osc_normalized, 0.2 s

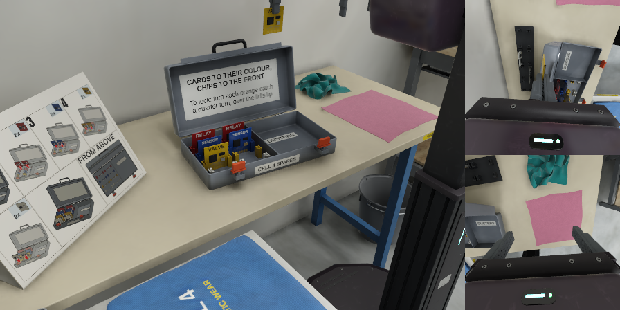R 416 -154 328, 0 0 -100, 0 -100 0, 110. L 484 114 350, 0 0 -100, -100 1 0, 1. Base. Camera -532 871 638, 73 -44 -53, -52 -86 0

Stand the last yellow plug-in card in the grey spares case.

[0.000, 0.000, 0.000, 0.000, 0.000, 0.000, -1.00, -0.255, 0.032, -0.017, -0.001, -0.006, -0.049, 1.00, 0.000, 0.000, 0.000]
